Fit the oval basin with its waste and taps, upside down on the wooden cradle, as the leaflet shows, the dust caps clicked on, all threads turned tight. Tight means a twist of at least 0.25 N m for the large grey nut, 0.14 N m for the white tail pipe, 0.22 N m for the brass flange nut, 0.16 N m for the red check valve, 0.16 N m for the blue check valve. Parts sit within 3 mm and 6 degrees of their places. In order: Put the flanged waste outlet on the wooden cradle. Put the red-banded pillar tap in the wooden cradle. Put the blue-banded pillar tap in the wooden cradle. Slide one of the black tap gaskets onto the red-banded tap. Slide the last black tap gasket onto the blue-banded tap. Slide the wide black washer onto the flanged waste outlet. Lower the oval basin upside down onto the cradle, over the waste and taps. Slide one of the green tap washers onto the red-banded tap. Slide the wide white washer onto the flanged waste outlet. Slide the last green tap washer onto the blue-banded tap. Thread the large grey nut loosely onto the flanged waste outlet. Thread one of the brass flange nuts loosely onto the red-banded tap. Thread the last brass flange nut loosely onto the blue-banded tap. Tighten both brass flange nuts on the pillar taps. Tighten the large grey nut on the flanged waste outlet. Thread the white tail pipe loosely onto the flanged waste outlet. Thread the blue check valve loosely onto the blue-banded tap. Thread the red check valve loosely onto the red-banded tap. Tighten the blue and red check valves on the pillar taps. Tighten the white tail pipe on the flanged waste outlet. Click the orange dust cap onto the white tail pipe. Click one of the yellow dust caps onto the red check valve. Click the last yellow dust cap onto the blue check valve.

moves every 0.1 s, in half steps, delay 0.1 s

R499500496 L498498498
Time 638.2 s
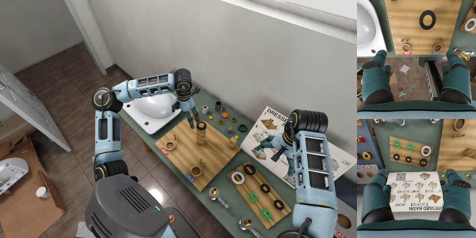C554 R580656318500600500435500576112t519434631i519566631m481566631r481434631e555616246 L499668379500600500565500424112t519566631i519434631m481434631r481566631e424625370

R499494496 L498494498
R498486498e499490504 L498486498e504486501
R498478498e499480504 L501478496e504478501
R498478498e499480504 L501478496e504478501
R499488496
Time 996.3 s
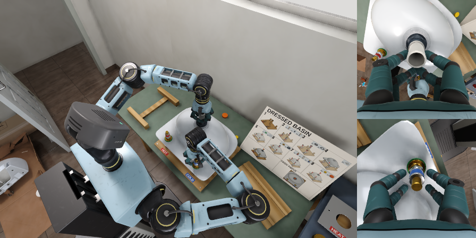C554 R508712343500600500402500480038t519473631i519527631m481527631r481473631e547661278 L517676381500600500588500452024t519520630i519480631m481495625r481505625e444624405

L483498518500632500500e489514519
L487498520500632500500e491518517
L491498521500630500500e494518515
L495498519500616500500
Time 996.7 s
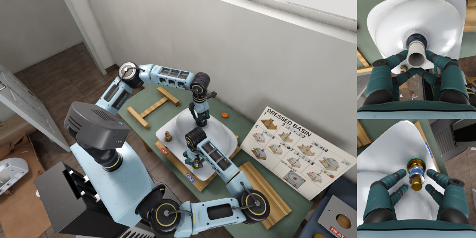C554 R508712343500600500402500480038t519473631i519527631m481527631r481473631e547661278 L515677384500600500530500405024t519520630i519480631m481495625r481505625e442626408

L498498516500592500500
L498498510498560500500
hold
hold
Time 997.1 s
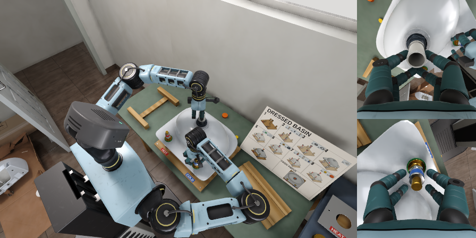C554 R508712344500600500402500480038t519473631i519527631m481527631r481473631e547661278 L515677386500600500481500402024t519520630i519480631m481495625r481505625e442628409

L498498500500504498500
hold
hold
hold
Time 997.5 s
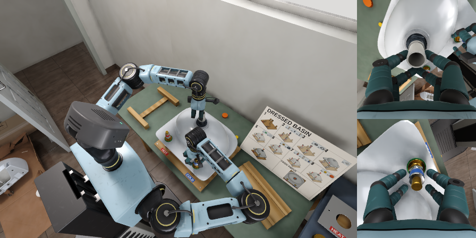C554 R508712344500600500402500480038t519473631i519527631m481527631r481473631e547661278 L515677386500600500478500402024t519520630i519480631m481495625r481505625e442628409

L501498506500538500500
L502498510500570500500
L502498510500566500500
L501498506500540500500
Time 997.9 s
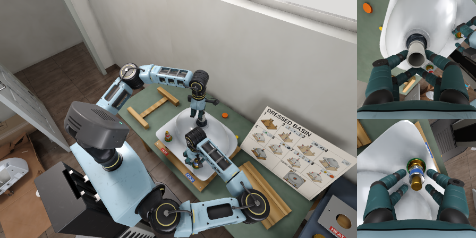C554 R508712343500600500402500480038t519473631i519527631m481527631r481473631e547661278 L515677387500600500457500410024t520520630i519480631m481495625r481505625e442629409

hold
hold
hold
hold
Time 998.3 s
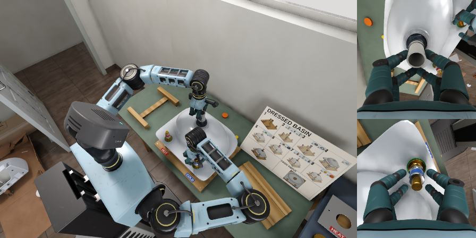C554 R508712343500600500402500480038t519473631i519527631m481527631r481473631e547661278 L515677388500600501448500415024t520520630i519480631m481495625r481505625e442630409

R498476500 Lt499485495i501524490m500513493r500487493
R498450500 Lt500499500i500499500m500501500r500501500
R498418500 Lt500502500i500498500m500498500r500502500
R498394500 L498498500t500504500i500496500m500496500r500504500
R498370500e502436514 Lt499507500i500493500m500486502r500512502e502502498
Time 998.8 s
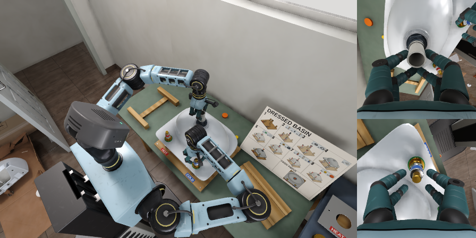C554 R508703343500600500402500480038t519473631i519527631m481527631r481473631e548657279 L516676388500600500448500415029t521523630i519478631m481494626r481508626e442630409

R496356499e498408510 Lt499509500i500493500m500483504r500515504
R496350499e491388509 Lt498505500i500496500m500484504r500515504
R496352499e484380500 Lt499500501m500489503r500511503
R496368499e480394497 Lm500493502r500507502
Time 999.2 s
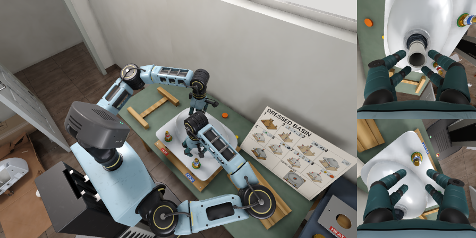C554 R508680344500600500402500480038t519473631i519527631m481527631r481473631e547640280 L516676388500600500447500415043t519530630i519472631m481477630r481522630e442630409

R496390499e479412495 L498494500
R498430500e483440495 L498476500
R498464500e490470497 L498452500r500502500
L498430498m500499500
